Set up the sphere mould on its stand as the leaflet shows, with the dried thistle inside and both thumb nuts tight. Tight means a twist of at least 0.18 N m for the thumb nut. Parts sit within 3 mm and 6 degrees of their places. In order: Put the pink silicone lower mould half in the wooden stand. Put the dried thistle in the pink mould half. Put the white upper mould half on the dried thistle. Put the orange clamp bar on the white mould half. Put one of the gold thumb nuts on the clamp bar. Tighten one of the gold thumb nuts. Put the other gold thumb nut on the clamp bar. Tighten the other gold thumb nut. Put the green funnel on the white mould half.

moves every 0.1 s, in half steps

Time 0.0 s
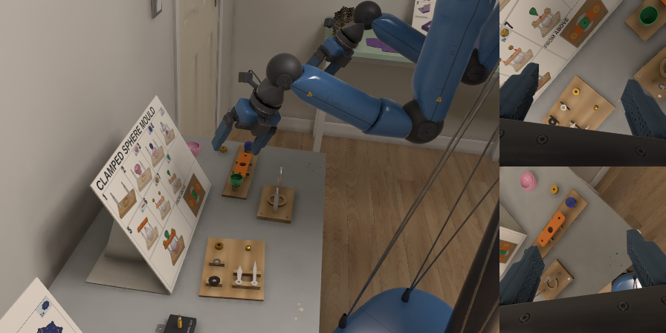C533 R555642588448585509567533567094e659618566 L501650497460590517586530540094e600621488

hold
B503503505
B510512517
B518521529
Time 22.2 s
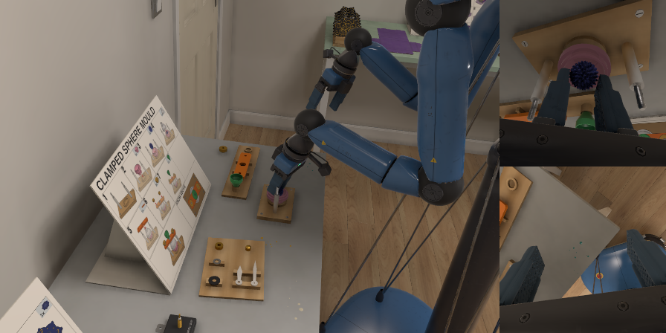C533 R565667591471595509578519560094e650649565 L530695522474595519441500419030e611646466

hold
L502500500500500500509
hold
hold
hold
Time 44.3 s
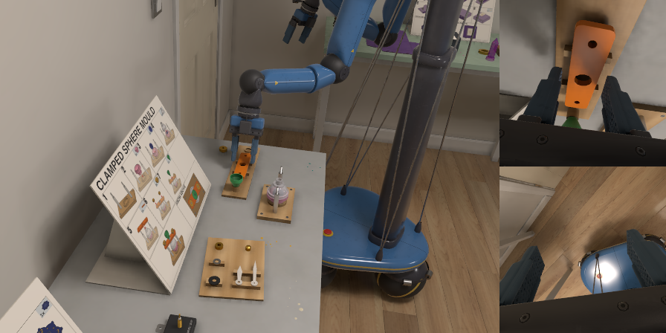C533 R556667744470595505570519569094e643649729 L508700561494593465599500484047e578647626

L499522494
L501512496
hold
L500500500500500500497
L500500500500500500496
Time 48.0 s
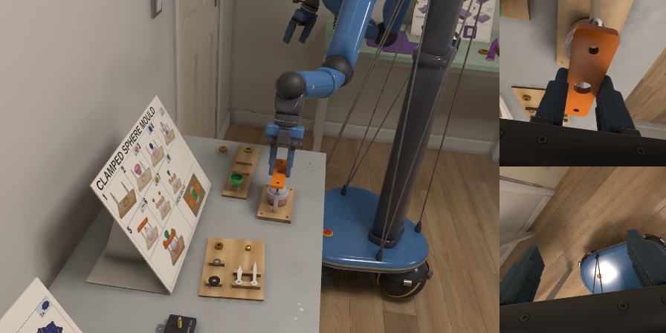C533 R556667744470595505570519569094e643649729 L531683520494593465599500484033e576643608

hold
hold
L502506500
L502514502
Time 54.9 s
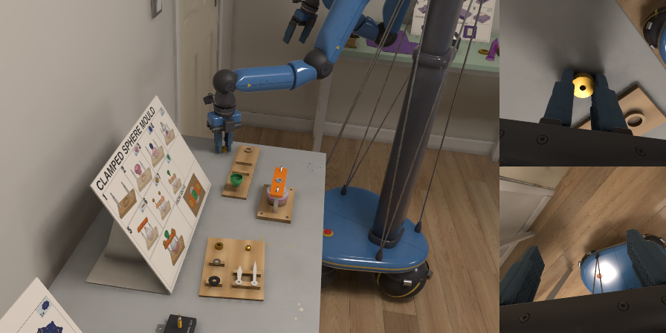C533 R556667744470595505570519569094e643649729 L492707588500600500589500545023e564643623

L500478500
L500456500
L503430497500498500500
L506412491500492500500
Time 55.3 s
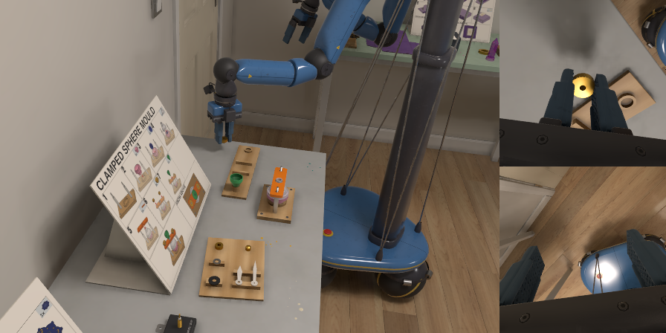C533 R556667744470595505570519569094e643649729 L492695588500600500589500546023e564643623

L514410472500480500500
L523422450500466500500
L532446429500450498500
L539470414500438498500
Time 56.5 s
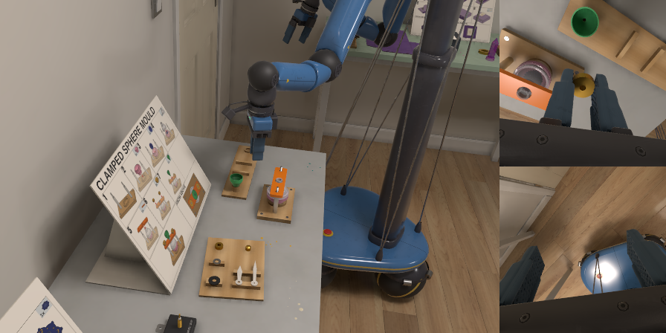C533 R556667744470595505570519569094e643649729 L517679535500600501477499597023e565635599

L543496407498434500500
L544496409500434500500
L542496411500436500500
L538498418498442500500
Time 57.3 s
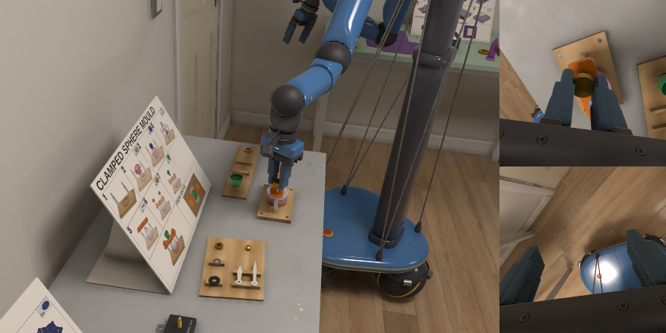C533 R556667744470595505570519569094e643649729 L530682509500600500422500563023e566623580

L500498502500500500500
hold
hold
L500506500
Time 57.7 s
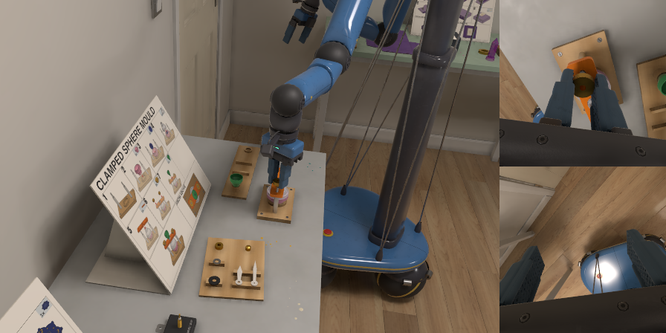C533 R556667744470595505570519569094e643649729 L530682509500600500422500563023e566623580

L502512500
L502514500
L500512500
L500510500
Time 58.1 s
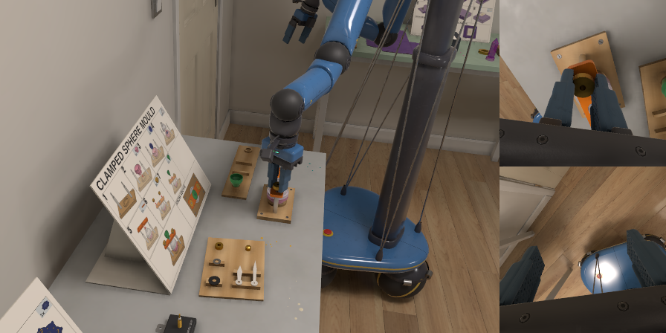C533 R556667744470595505570519569094e643649729 L530685509500600500422500563023e566623580

L500510500
hold
hold
hold
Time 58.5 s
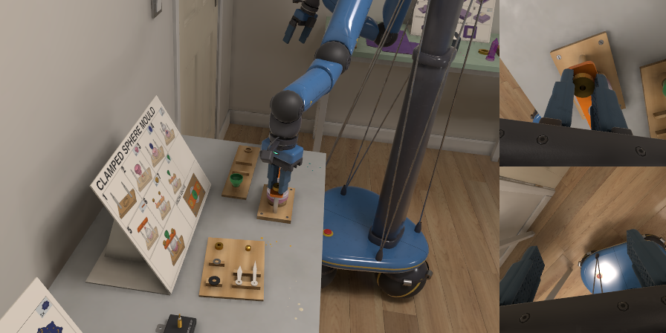C533 R556667744470595505570519569094e643649729 L530686509500600500422500563023e566623580

L500504500500546500500
L500504500500592500500
L500504500500610500500
L500504500500612500500
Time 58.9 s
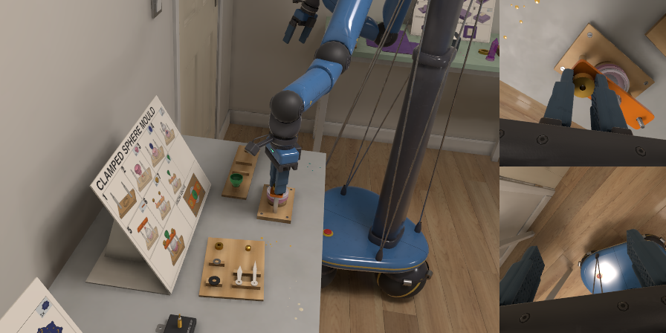C533 R556667744470595505570519569094e643649729 L530686509500600500476500597023e566623580

L500502500500612500500
L500502500500612500500
L500502500500610500500
L500502500500610500500
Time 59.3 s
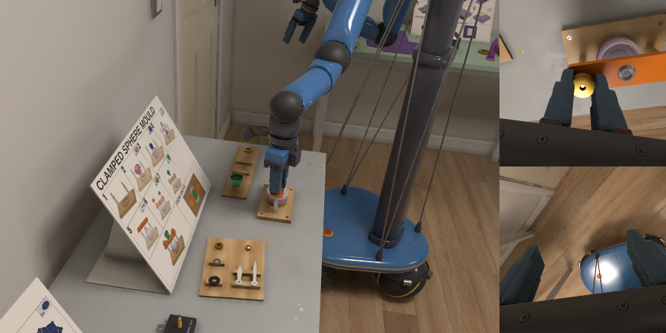C533 R556667744470595505570519569094e643649729 L530686509500600500556500583023e566623580

L500502500500612500500
L500502500500610500500
L500502500500610500500
L500502500500612500500
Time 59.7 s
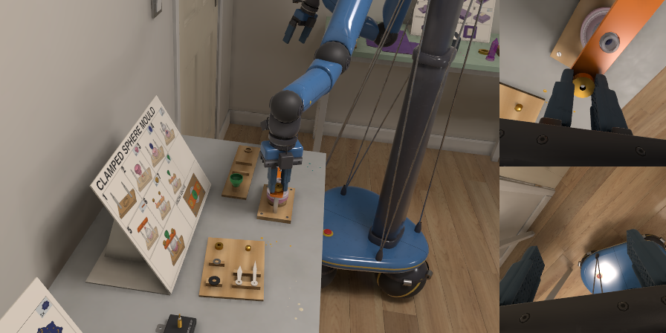C533 R556667744470595505570519569094e643649729 L530686509500600500599500514023e566623580

L500502500500610500500
L500502500500610500500
L500502500500610500500
L500502500500610500500
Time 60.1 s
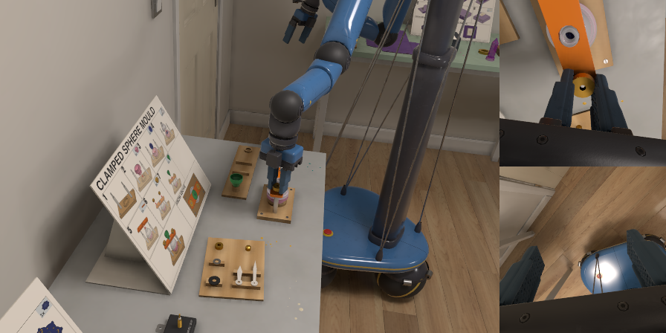C533 R556667744470595505570519569094e643649729 L530686509500600500577500436023e566623580

L500502500500610500500
L500502500500610500500
L500502500500610500500
L500502500500610500500
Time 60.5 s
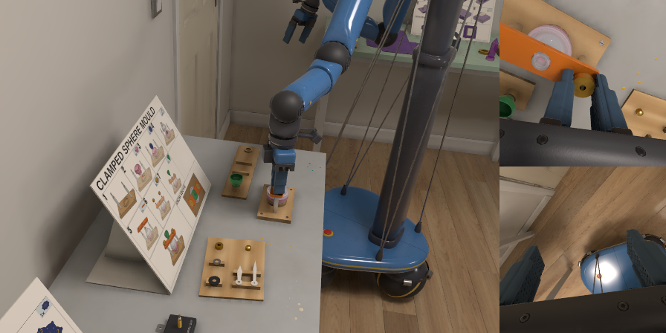C533 R556667744470595505570519569094e643649729 L530686509500600500504500400023e566623580

L500502500500610500500
L500502500500610500500
L500502500500612500500
L500502500500610500500
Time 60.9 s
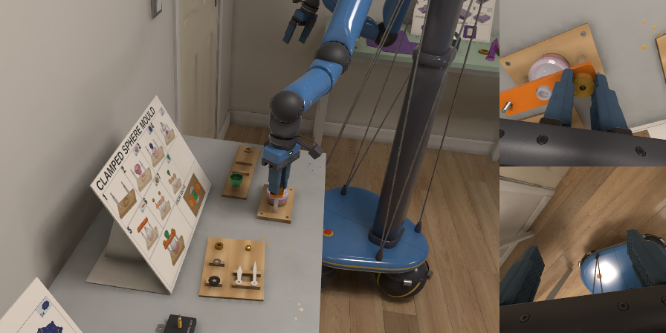C533 R556667744470595505570519569094e643649729 L530686509500600500428500431023e566623580

L500502500500610500500
L500502500500610500500
L500502500500610500500
L500502500500602500510
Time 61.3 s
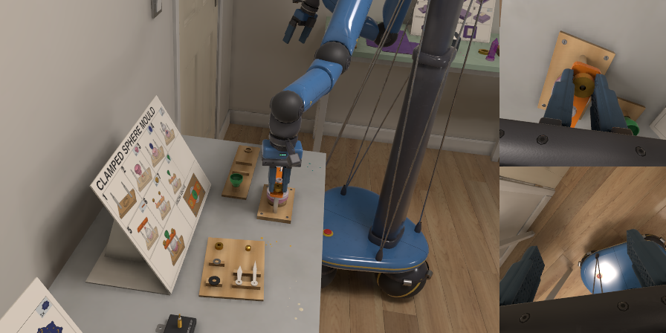C533 R556667744470595505570519569094e643649729 L530686509500600500400500506023e566623580

L500502500500562500500
L500502500500522500500
hold
hold
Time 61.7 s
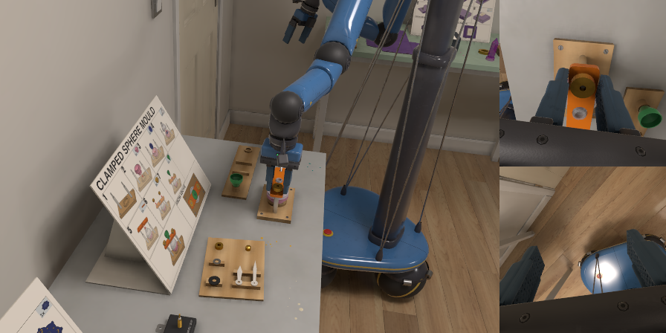C533 R556667744470595505570519569094e643649729 L530686509500600500403500524033e566623580

hold
hold
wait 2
L500498500500454500500
L500498500500408500500
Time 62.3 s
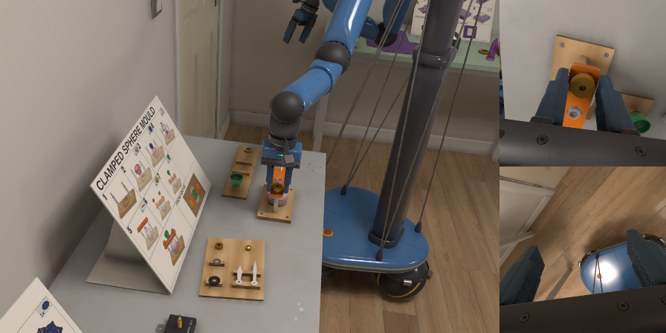C533 R556667744470595505570519569094e643649729 L530686509500600500400500500033e566623580

L500500500500392500500
L500500500500390500500
L500500500500388500500
L500500500500390500500
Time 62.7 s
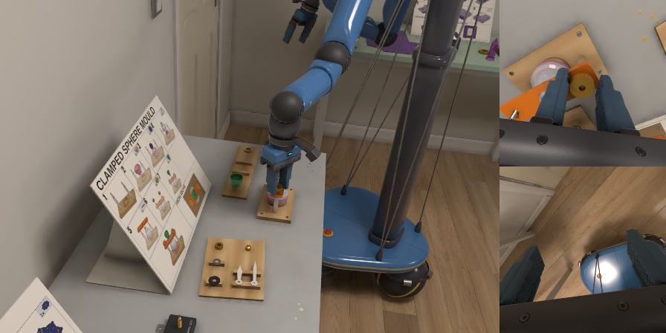C533 R556667744470595505570519569094e643649729 L530686509500600500433500426033e566623580

L500500500500390500500
L500500500500390500500
L500498500500390500500
L500498500502390500500
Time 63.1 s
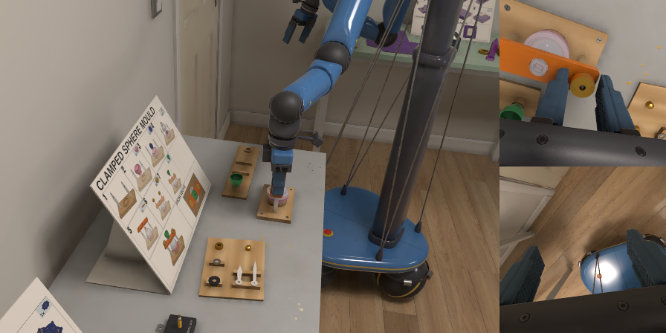C533 R556667744470595505570519569094e643649729 L530686509500600500510500400033e566623580

L500500500502390500500
L502500500500390500500
L502500500500390500500
L500500500500390500500
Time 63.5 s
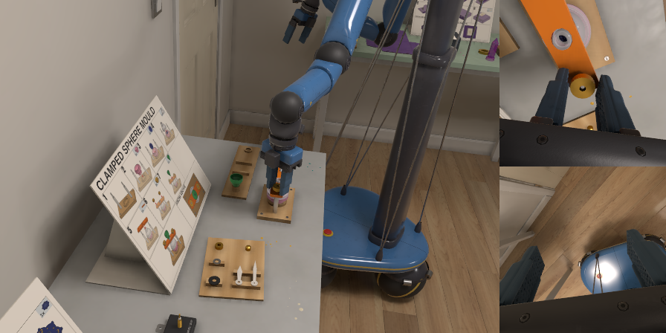C533 R556667744470595505570519569094e643649729 L530686509500600500580500440033e566623580

L500498500500390500500
L500498500500390500500
L500500500500390500500
L500500500500390500500
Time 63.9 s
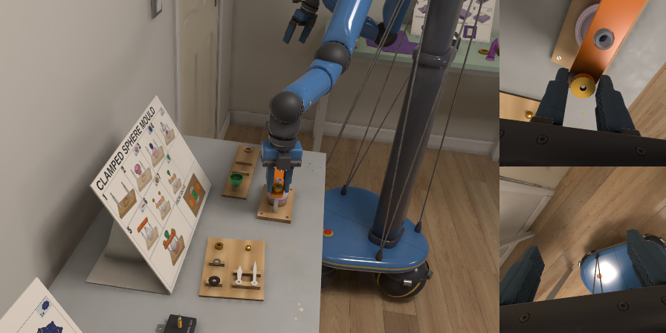C533 R556667744470595505570519569094e643649729 L530686509500600500598500519033e566623580

L500498500500390500500
L500498500500390500500
L500500500500390500500
L500500500500390500500
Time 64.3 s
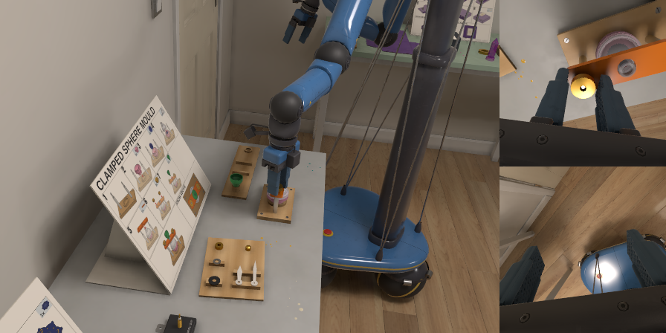C533 R556667744470595505570519569094e643649729 L530686509500600500551500586033e566623580

L500500500500390500500
L500500500500390500500
L500500500500390500500
L502498500500396500494
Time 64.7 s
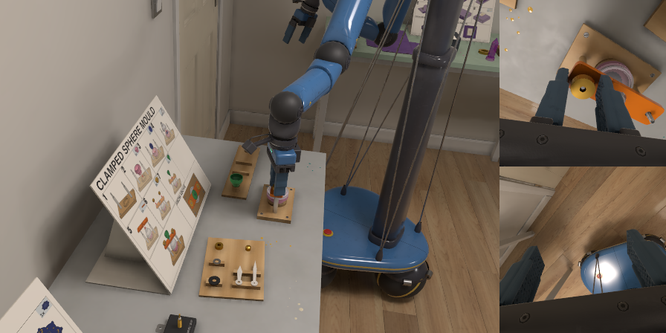C533 R556667744470595505570519569094e643649729 L530686509500600500471500596033e566623580

L502498500500428500500
L500500500500462500494
L500500500500484500500
L500500500500496500494
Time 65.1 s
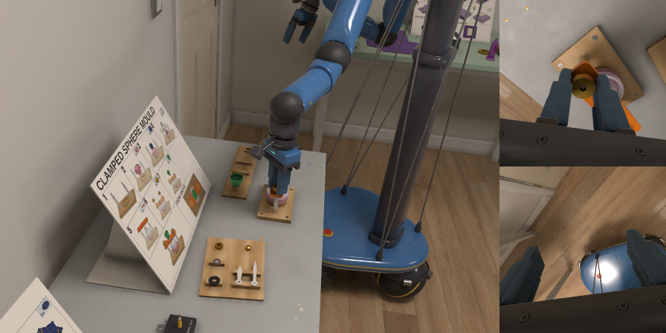C533 R556667744470595505570519569094e643649729 L530686509500600500447500585023e566623580

hold
L500500500500500500494
hold
L500500500500500500494
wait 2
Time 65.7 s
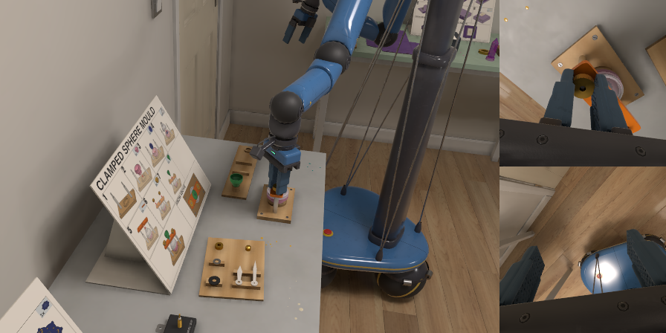C533 R556667744470595505570519569094e643649729 L530686509500600500447500585023e566623580

L500500500500548500500
L500500500500594500500
L500500500500608500500
L500500500500608500500
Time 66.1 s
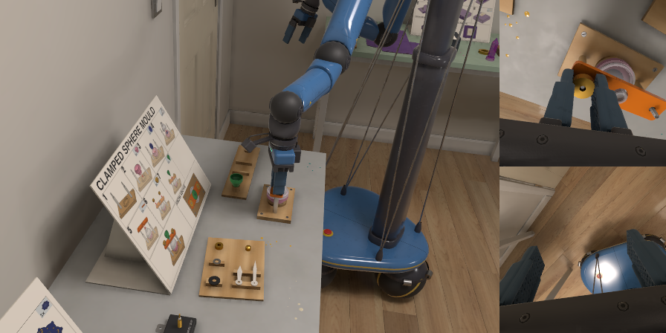C533 R556667744470595505570519569094e643649729 L530686509500600500499500600023e566623580

L500500500500610502500
L500500500500612502500
L500500500500610500500
L500500498500610500500
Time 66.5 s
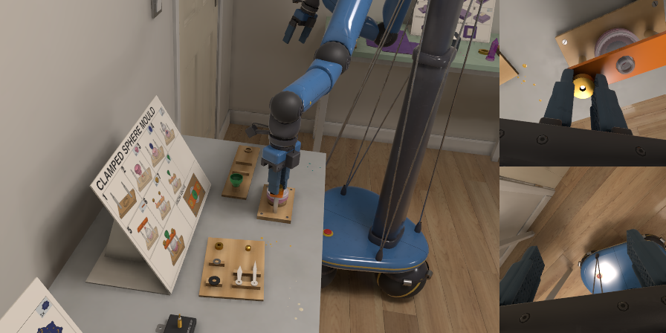C533 R556667744470595505570519569094e643649729 L530686509500600500573500568023e566623580

L500500498500610500500
L500498498500610500500
L500498500500610500500
L500498500500610500500
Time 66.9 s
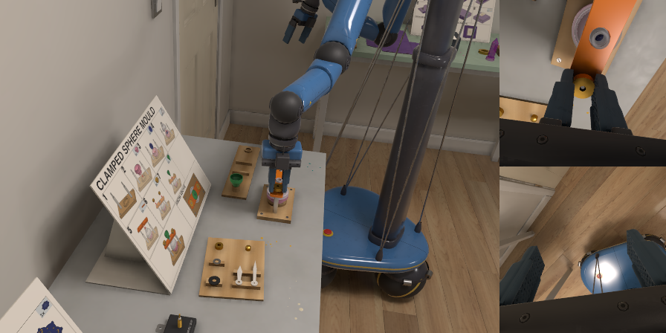C533 R556667744470595505570519569094e643649729 L530686509500600500600500491023e566623580

L500498498500610500500
L500498498500610500500
L500498498500610500500
L498498500500610500500
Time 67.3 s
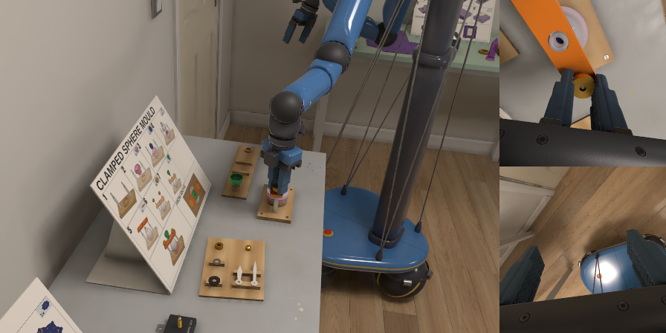C533 R556667744470595505570519569094e643649729 L530686509500600500560500420023e566623580

L498498500500610500500
L498498500500610500500
L500498500500612500500
L500498500500612500500
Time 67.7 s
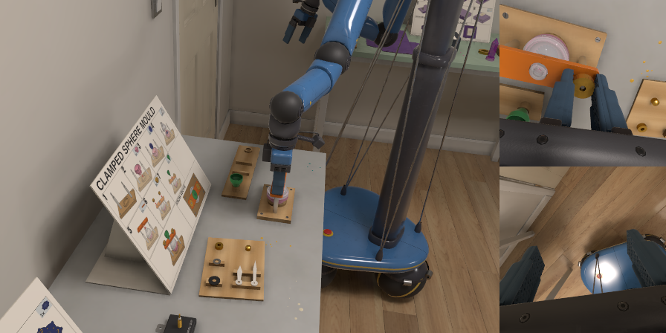C533 R556667744470595505570519569094e643649729 L530686509500600500491500400023e566623580

L500498500500610500500
L500498500500610500500
L500498500500610500500
L500498500500610500500
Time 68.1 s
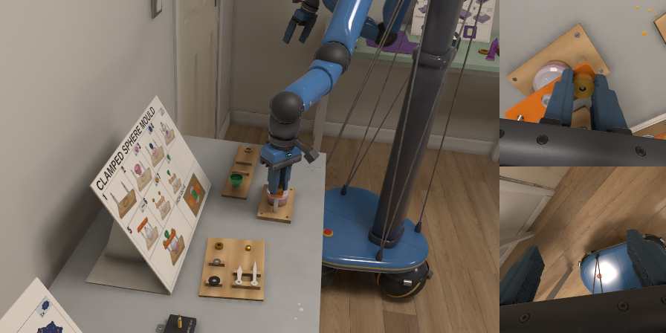C533 R556667744470595505570519569094e643649729 L530686509500600500414500449023e566624580

L500498500500610500500
L500498500500604500510
L500498500500574500506
L500498500500542500510
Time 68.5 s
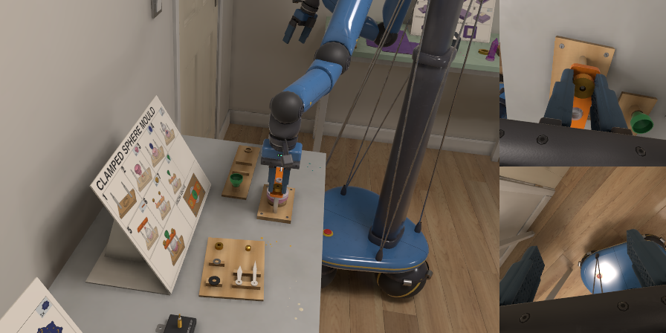C533 R556667744470595505570519569094e643649729 L530686509500600500402500518023e566623580

L500498500500518500500
hold
hold
hold
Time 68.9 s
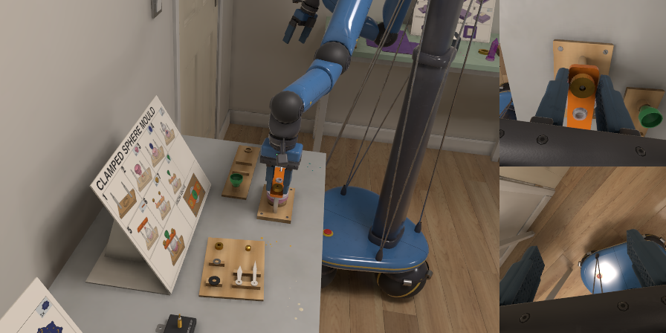C533 R556667744470595505570519569094e643649729 L530686509500600500403500526033e566623580

hold
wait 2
L500500500500454500500
L500500500500408500500
L500498500500392500500
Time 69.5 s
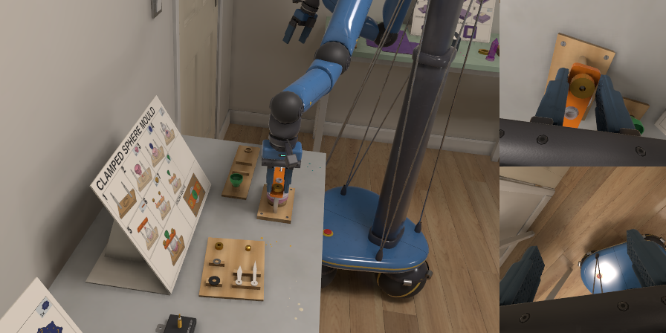C533 R556667744470595505570519569094e643649729 L530686509500600500400500502033e566623580

L500498500500390500500
L500500500500390500500
L500500500500390500500
L500498500500390500500
